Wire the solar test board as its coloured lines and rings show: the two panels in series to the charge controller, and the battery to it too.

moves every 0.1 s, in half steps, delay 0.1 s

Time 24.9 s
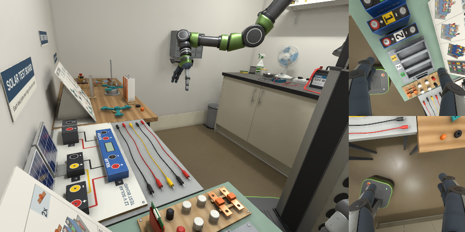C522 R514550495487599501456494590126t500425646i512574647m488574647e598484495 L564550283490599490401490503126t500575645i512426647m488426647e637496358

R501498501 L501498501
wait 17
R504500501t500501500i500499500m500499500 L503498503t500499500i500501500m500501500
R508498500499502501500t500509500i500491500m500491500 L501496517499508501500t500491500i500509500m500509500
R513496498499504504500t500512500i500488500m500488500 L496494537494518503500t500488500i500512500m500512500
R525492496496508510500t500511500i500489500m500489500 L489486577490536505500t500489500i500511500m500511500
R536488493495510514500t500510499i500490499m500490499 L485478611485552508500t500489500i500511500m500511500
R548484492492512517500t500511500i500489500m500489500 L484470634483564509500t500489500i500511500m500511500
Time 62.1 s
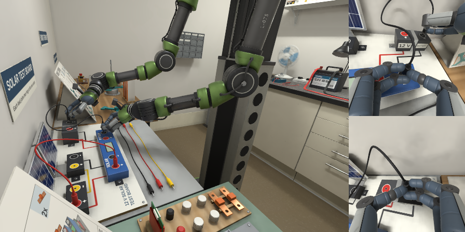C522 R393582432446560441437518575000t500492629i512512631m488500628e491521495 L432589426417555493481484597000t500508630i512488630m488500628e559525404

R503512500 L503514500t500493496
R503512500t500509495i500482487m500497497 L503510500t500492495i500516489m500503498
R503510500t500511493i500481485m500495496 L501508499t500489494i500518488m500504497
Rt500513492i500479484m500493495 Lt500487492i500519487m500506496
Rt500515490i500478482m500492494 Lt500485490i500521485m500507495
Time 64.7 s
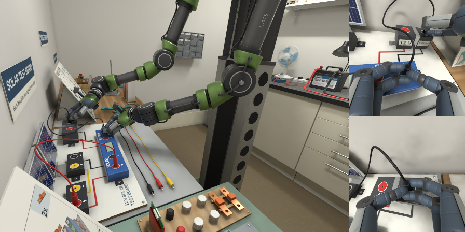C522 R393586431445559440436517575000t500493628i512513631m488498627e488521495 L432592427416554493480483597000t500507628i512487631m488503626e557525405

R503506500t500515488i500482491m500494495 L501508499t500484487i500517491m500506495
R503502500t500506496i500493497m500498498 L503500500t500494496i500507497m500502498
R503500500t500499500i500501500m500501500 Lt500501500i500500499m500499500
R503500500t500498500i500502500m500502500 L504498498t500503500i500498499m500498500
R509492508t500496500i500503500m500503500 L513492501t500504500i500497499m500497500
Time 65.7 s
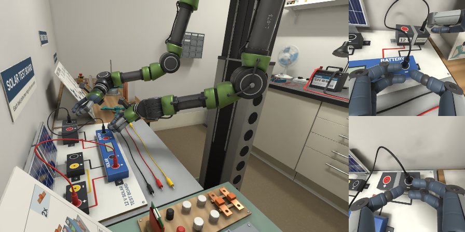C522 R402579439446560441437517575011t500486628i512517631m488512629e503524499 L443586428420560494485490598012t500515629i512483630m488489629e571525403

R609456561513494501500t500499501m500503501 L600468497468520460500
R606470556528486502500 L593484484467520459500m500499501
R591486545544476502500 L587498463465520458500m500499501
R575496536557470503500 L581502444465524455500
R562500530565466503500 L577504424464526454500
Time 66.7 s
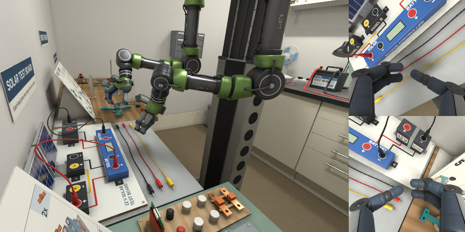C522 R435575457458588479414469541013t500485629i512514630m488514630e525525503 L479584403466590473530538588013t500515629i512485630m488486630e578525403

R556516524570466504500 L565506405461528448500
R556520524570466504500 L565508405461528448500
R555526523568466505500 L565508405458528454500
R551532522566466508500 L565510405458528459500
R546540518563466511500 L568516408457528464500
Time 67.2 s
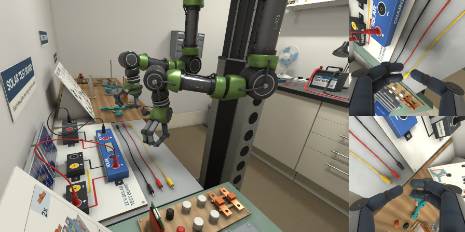C522 R446580463455588514411455498013t500485629i512514630m488514630e525525506 L493585382490586451560545566013t500515629i512485630m488486630e574525404

R542546516560466511500 L567524412459528465500
R532552513556468510500 L559534424465524468500
R522554509550472508500 L547540440474518469500
R513548504537480504500 L532538459483510474500
R509538502527488500500 L519530476493504480500
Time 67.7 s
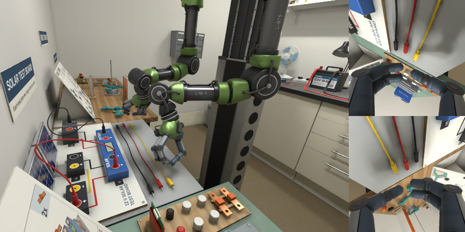C522 R452590466444575535419457461013t500485629i512514630m488514630e521525506 L505591366500574432579541545013t500515629i512485630m488486630e575525404

R504524501 L509518490497502489500
L506510497
R503504503501500499500
hold
hold
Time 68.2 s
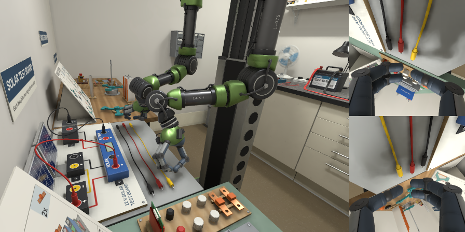C522 R453594466443573539419461456013t500485629i512514630m488514630e520525504 L506594365503573431582538543013t500515629i512485630m488486630e574525404

hold
R501500499
hold
hold
R501506501 L501508501
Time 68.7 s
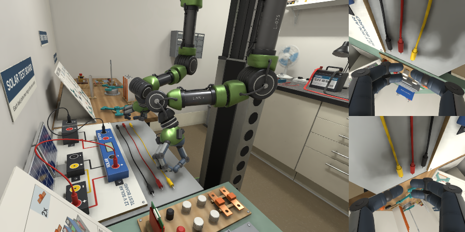C522 R453594466444573539419461456013t500485629i512514630m488514630e520525504 L506594365503573431582538543013t500515629i512485630m488486630e574525404

R501516501501500499500 L501516501501500499500
R501528501503500497500 L501530501503500497500
R500536500504500496500 L500536500
R500540503503500494500 L500540500503500494500
R500536503503500494500 L500536500
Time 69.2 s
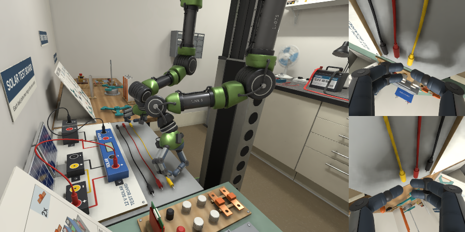C522 R452600466445573540418464455013t500485629i512514630m488514630e518525501 L506600365504573432582536544013t500515629i512485630m488486630e571525404

R501528501 L501528501
R503518500 L501518501
hold
hold
hold
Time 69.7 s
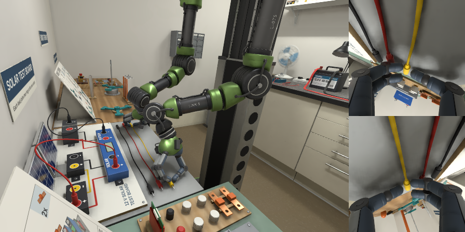C522 R453604466446574541418465455012t500485629i512515630m488514630e517525500 L506604365505574433583535544013t500515629i512485630m488486630e569525403

hold
R500502500t500504500m500495500 L501502501t500496500i500505500m500505500
hold
Rt500504500 Lt500496500i500505500m500505500
R501500501t500504500m500495500 Lt500501500i500499500m500505500
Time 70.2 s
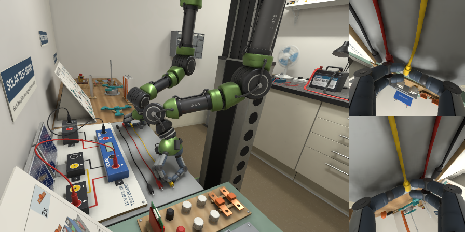C522 R452604466447574541418465455006t500489629i512515630m488510630e516525500 L506604365505574433583534544006t500512629i512488631m488490630e569525403

R501500501t500499500m500495500 Lm500505500
L503502500t500501500m500505500
R501502501t500501500m500500499 Lt500493496i500506497m500504497
Rt500508496i500495498m500496498 Lt500486492i500511495m500507495
Rt500515491i500490495m500492495 Lt500482487i500515492m500510493
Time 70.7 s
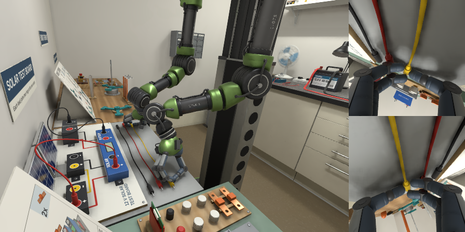C522 R453604466447574541418465455001t500492628i512514630m488506629e516525500 L506604365505574433583534544000t500508627i512488630m488497627e569525403

Rt500517487i500486492m500489493 Lt500488492i500514493m500507496
Rt500510493i500488494m500494496 Lt500489492i500516491m500505497
Rt500506497i500489495m500498499 Lt500489493
Rt500503499i500491496m500500501 Lt500488493i500517491m500505497
Rt500503499
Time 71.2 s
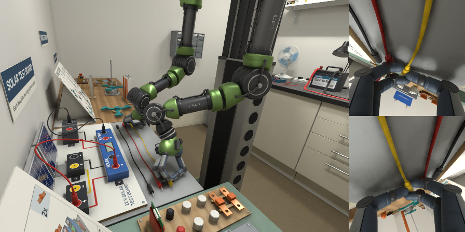C522 R452604466447574541418465455000t500494627i512514630m488502627e516525500 L506604365505574433583534544000t500507626i512487630m488500626e569525403

Ri500491496
R501492499500502500500t500506497i500490495m500498499 L500494500501500501500t500485489i500520487m500508495
R503474494496502499500i500489495 L500480500506498505500i500521486
R505448486486506498500t500507496m500497498 L499462499511490515500i500521487
R510420471466512499500i500489494 L496444496520482529500t500488493i500519489m500505497
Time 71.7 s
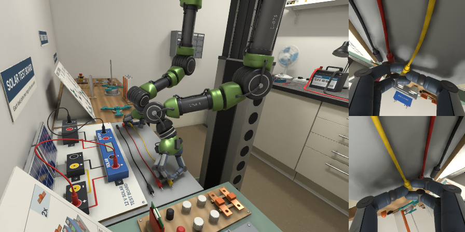C522 R453601465448576539417465457000t500494627i512514631m488502628e517525501 L506602365504576435581535546000t500507626i512487631m488501626e571525404

R516406455452518497500 L491434492526474540500t500492496i500516491m500502499
R521408438443522494500t500509495i500487493m500496498 L485432489532470548500t500495499i500514493m500499501
R528426422441524490500t500511493i500485492m500494497 L477436487532468551500t500494497i500514492m500501499
R531446407441526487500t500513491i500483490m500493495 L467442486532468551500
R535462396440526486500t500515489i500481488m500492494 L461450483532468551500t500491495i500515491m500503498
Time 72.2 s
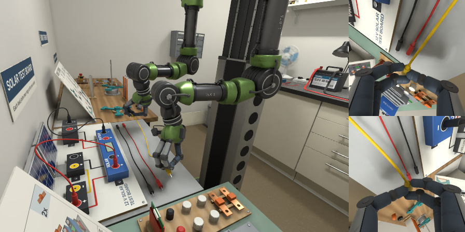C522 R458584451456589515410458487000t500494627i512514631m488500627e522525506 L502589363488587453555545570000t500508628i512488631m488500627e579525407

R539470389437526486500t500516487i500480487m500491493 L455458481533468549500t500494497i500513492m500501499
R541476386434526486500t500517486i500479486m500490493 L452464481533468549500
R543478388433528488500t500517487i500478486 L448470480532468551500
R540478388432528489500 L445476480532468551500t500493496i500514491m500502498
R535480391432528489500t500516488 L444480479534468552500t500494497m500501499
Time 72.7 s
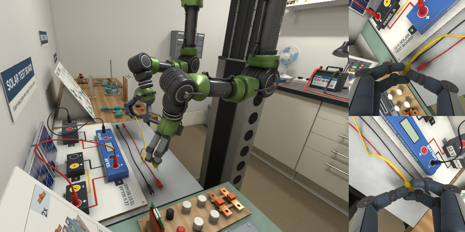C522 R466578426465591479408469523000t500495627i512514631m488499626e524525509 L490581359465588469519539590000t500508628i512488631m488500627e578525409

R520482391434526489500 L444482479534468552500
R500488400439524490500 L441484479534468552500t500493497m500502499
R472492409441522490500 L441486479534468552500
R441496422440524491500 L440490480534468552500
R417502430439524490500 L440494483534468552500t500492496i500515490m500503498
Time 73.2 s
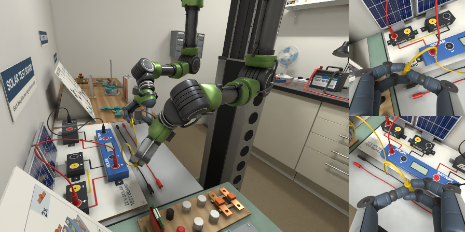C522 R463575402465575444413496550000t500495627i512514631m488499626e523525508 L475578354437574479482513598000t500508628i512488631m488500627e575525409

R403508434437526492500 L440498486534468552500t500490494i500517488m500505497
R401514431443524491500t500516489i500478485 L439502487532470548500t500488492i500519487m500506496
R406520428457520493500 L439506487528472544500t500486490i500520485m500507494
R423520433473512497500 L443508488521478533500t500484489i500522484m500508494
R447518446 L454510494514486521500t500484488i500523483m500509493
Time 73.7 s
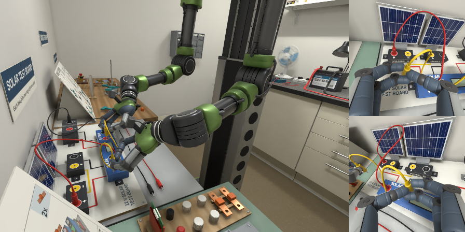C522 R445577388460557428421519559000t500495627i512514631m488499626e513525496 L463578351421557478464485592000t500507627i512488631m488501627e572525406

R470512465 L469506496506494511500t500484489m500508494
R486506482t500513492i500479486m500493496 L483502501t500488493i500521485m500506496
Rt500510495i500481488m500496497 L494500503500500503500t500492496i500518488m500503498
Rt500506498i500484490m500498499 Lt500495499i500516490m500500499
Rt500505499i500485491m500499499
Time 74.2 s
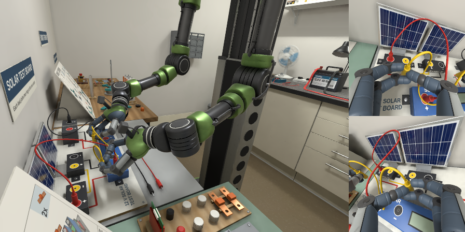C522 R441579383459555427422520559000t500495628i512514631m488499627e508524492 L458579350419554477462481590000t500507628i512488631m488501627e570525404

Lm500501499
hold
hold
R495498493 L490500499
R486500482 L477500495
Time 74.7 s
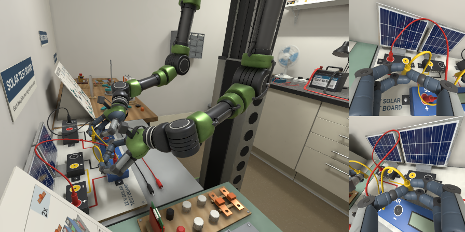C522 R440579383459555427422520559000t500494629i512514631m488500628e508524491 L458579350419554477462481590000t500508629i512488632m488500628e569525404

R471502463499502501500 L456504492
R462508449497502503500 L439508487501500499500
R456514441 L427514488
R458520442499500504500 L429520486
R465524455499500504500 L446524491503498500500
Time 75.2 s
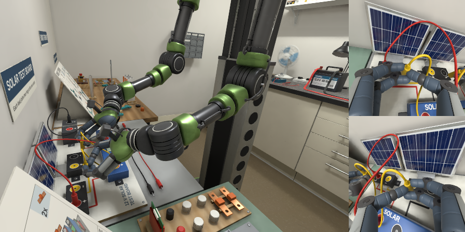C522 R432582371457553427422519559000t500494629i512514631m488500628e498521481 L444582347419555478462480590000t500508629i512488632m488500628e560525396

R477528471499500504500t500506497i500485490 L464528495t500493497i500517488m500503498
R490526488 L483526498t500489492i500513493
R498520496t500510493i500488495m500497498 L494520500t500490493i500513494m500502498
R501510501 L499510501
R501504501
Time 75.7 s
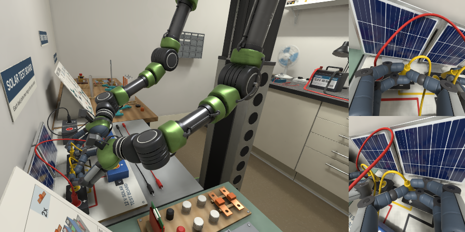C522 R430587368457552426421518559000t500495628i512514632m488500628e492518474 L441587346419555478461479590000t500507628i512487632m488500627e554523392

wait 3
L501498501
hold
hold
R500496503
hold
hold
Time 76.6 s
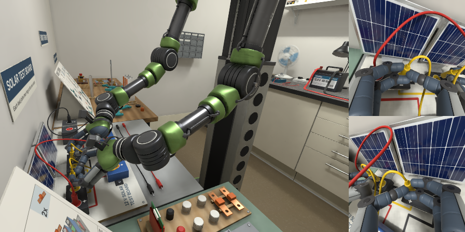C522 R429587368457552427421518559000t500495628i512514632m488500628e492518474 L440587346419555478461479590000t500507628i512487632m488500627e554523392

hold
R503498503501502501500 L503500503499502499500
R503500503
R503504503503502503500 L503504503
R503510503504500501500 L501508501497500500500
R501514501 L501514501
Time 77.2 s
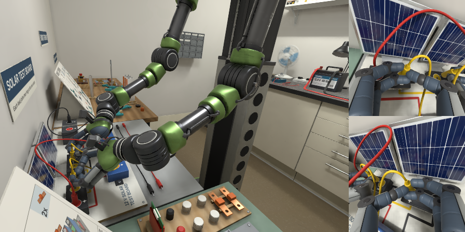C522 R430588369455553428422516560000t500495628i512514632m488500628e492518474 L441588347420555478462480590000t500507628i512487632m488500627e554523391

R501514501 L501514501
R501514501 L501514501
R503514503 L501512501
R503512503 L501512501
R500510503t500510493i500487493m500496498 Lt500489493i500515492m500504498
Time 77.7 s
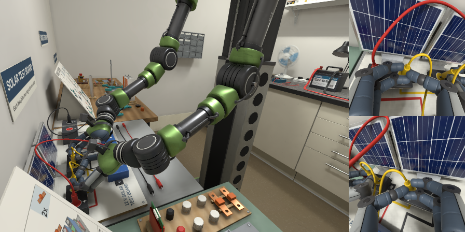C522 R430590369456554428422516560000t500495628i512514632m488500628e491517472 L441591347419554477462481590000t500507628i512487632m488500627e553523390

Rt500512491i500485492m500494496 L501510501t500487491i500517491m500506497
R499508501t500514489i500483491m500493495 Lt500485488i500519489m500507495
Rt500516487i500481489m500491494 Lt500483487i500520488m500508494
Rt500518485i500480488m500490493 Lt500481484i500522486m500509493
Rt500519483i500478486m500489492 Lt500481484i500523486m500510493
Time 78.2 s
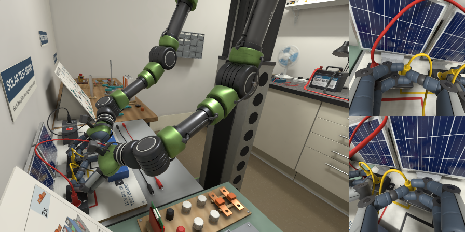C522 R430591368456554428422516560000t500495627i512515632m488498627e490516472 L441592347419555477462481590000t500506627i512487632m488502627e552523390

Lm500509493
Ri500478487
Rm500491493
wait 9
R500504503 L501504501
R500506503 L500508503
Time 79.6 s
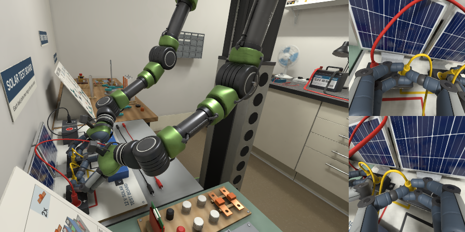C522 R430592368456554428422516560000t500495627i512515632m488498626e490516471 L441592347419555477462481590000t500506627i512487632m488503626e552523390

R500512503 L500512503
R500516503 L502518504
R500520503 L502520504
R500522503 L502524504
hold
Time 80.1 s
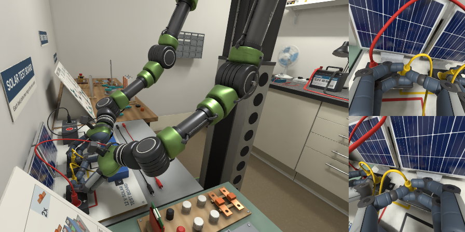C522 R430592368456553428421516560000t500495627i512515631m488498626e488515469 L440592347419554477462481590000t500506627i512487632m488503626e551522389

hold
hold
hold
R502506504t500517486i500480488m500493494 L501506501t500483487i500521488m500506496
R503500503t500507494i500487493m500502499 L501502501t500493494i500512493m500497500
Rt500494501i500496498m500513503 L501500501t500505501i500502498m500486504
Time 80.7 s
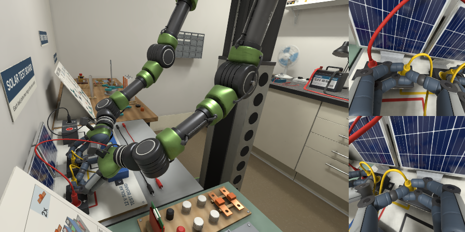C522 R430593368456553428422516560000t500495627i512515631m488498626e488515469 L440593347419554477462481590000t500506627i512487632m488503626e551522389

R503498503500500500500t500489502i500500499m500516504 L503500503t500509503i500498499m500483504
R509492511t500488503 L512494505t500510504m500483505
R518482522t500490503m500511504 L524486509t500509503i500499499m500484504
R533466547t500497501m500508503 L550470513t500503501i500500499m500487504
R550448570t500501500m500503501 L576452521500500500500t500499500m500493502
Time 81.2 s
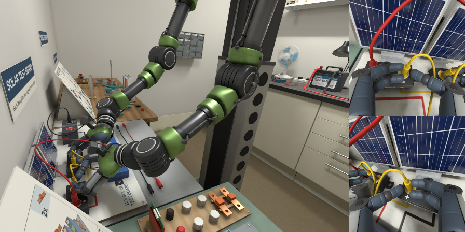C522 R431592370456554428422516560015t500483630i512515631m488514631e494519476 L442592347420555477462481590016t500517630i512485631m488484630e555524392

R568434595m500499500 L602436522m500502500
R581426607501498501500 L616430524499502499500m500505499
R591434605513494504500 L616440522492506490500m500505499
R598446595526490504500 L604454519486512479500
R601464579543484507500 L580472516477522466500
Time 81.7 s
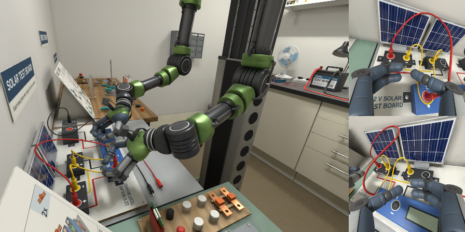C522 R446579390457556430420512559013t500484629i512515630m488515631e517525500 L464580352421557478463484591014t500515630i512485630m488484631e574525408

R601476568554480506500 L561484513471528455500m500501500
R592488565560476509500 L549492512466532448500
R578496569560478509500 L545496514465532446500
R553502578558478507500 L543500515465534446500
R528504585558478507500 L542502516465534446500
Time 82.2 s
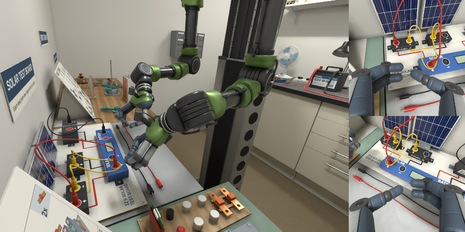C522 R466575405462578450412487546013t500484629i512515630m488514631e525525510 L477577355439576478483515597013t500515630i512485630m488485631e576525410

R497508595561478507500 L542504516465534446500
R475510599564476507500 L540504518465532446500
R458512602567476507500 L539508519463532445500
R451512604568474508500 L538510518463534445500
R448512604570474510500 L538514518466534445500
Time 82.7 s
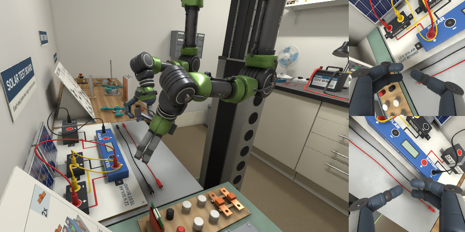C522 R463577427462591482408466520013t500484629i512515630m488514631e522525506 L486579358466588468518540590013t500515630i512485630m488485631e575525407

R448514604568474511500 L538518518466532445500
R448516604565476518500 L535522518465532446500
R450520603558476526500 L532528518464532448500
R454528598558474526500 L529532516464534451500
R457540591558474520500 L525536514464534454500
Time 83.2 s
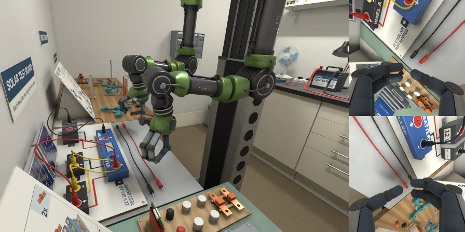C522 R452581450451586516413453485013t500484629i512515630m488514631e520525504 L494584361491586450556546569013t500515630i512485630m488485631e571525404

R462552574556478510500 L519540512465532458500
R470560557548484501500 L512542508470526465500
R479556535537492495500 L506538505479518473500
R488544522524498495500 L503532503488512481500
R496526510513500495500 L503518503494506489500
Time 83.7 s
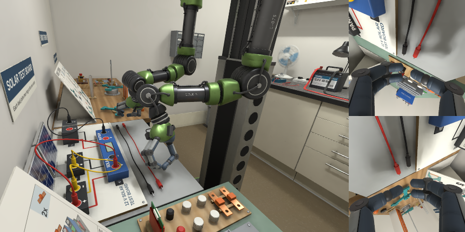C522 R444591464444574538419459458013t500484629i512515630m488514631e516525499 L497592363502574433579540546013t500515630i512485630m488485631e566525403

L504510501
hold
hold
hold
hold
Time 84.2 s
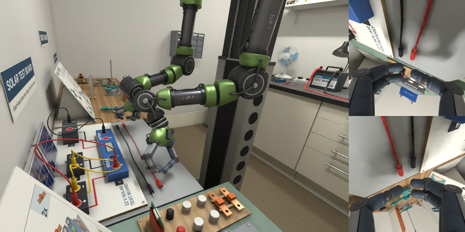C522 R444594465445573540418462457013t500484629i512515630m488514631e515525498 L498594363503573431582538544013t500515630i512485630m488485631e565525403

hold
hold
R501508501 L501506501501500499500
R501516501501500499500 L501516501
R500530500 L499528501501500496500
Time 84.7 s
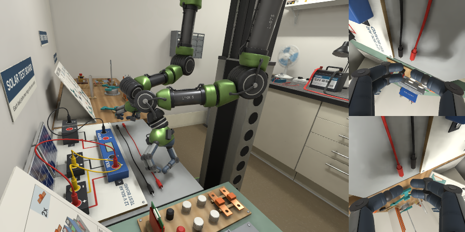C522 R444595465445573541418462457013t500484629i512515630m488514631e515525498 L498595363503573432582537544013t500515630i512485630m488485631e564525403

R500536500503500497500 L499536501501500496500
R500540500501500496500 L499538501503500494500
R500536500503500494500 L500536500
R501528501 L500528500
R500518500 L501518501
